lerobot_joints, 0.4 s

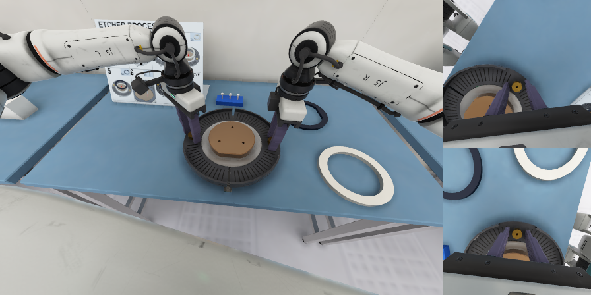R joints 87 19 -79 88 -93 100 152, 476 -57 57, 0 0 -100, -99 -11 0, 44. L joints 97 47 -92 109 -84 91 -151, 433 198 57, 0 0 -100, 55 84 0, 44. Torso joints 312. Camera 142 19 413, 59 16 -79, 26 -97 0
{"right_j1.pos": 87.1, "right_j2.pos": 19.1, "right_j3.pos": -79.0, "right_j4.pos": 88.3, "right_j5.pos": -93.3, "right_j6.pos": 100.0, "right_j7.pos": 152.1, "right_grip.pos": 34, "left_j1.pos": 97.5, "left_j2.pos": 46.9, "left_j3.pos": -92.0, "left_j4.pos": 108.7, "left_j5.pos": -83.9, "left_j6.pos": 91.5, "left_j7.pos": -151.4, "left_grip.pos": 34, "t1.pos": 312.1}

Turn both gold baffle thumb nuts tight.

{"right_j1.pos": 88.1, "right_j2.pos": 19.0, "right_j3.pos": -78.6, "right_j4.pos": 88.1, "right_j5.pos": -92.4, "right_j6.pos": 100.7, "right_j7.pos": 142.3, "right_grip.pos": 34, "left_j1.pos": 99.8, "left_j2.pos": 46.8, "left_j3.pos": -93.2, "left_j4.pos": 108.7, "left_j5.pos": -82.4, "left_j6.pos": 91.4, "left_j7.pos": -110.0, "left_grip.pos": 34, "t1.pos": 310.8}
